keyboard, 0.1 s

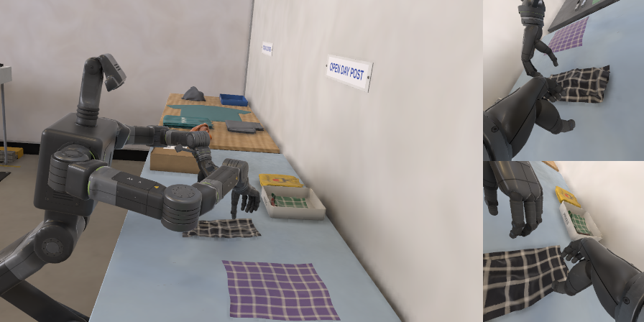R 51 594 1426, -3 99 11, 49 -8 87, 56, tips 15 11 124, 21 82 125, 4 82 125, -12 83 121, -28 84 110. L -73 594 1531, -4 100 -9, -68 3 73, 56, tips 15 -12 125, 21 -82 125, 4 -82 125, -12 -83 121, -28 -85 109. Base. Camera 674, 3 28 96, 100 -10 0

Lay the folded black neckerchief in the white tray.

R> a7 f2 s5 i1 e3 j1 x1 L> d7 f1 s2 k1 q3
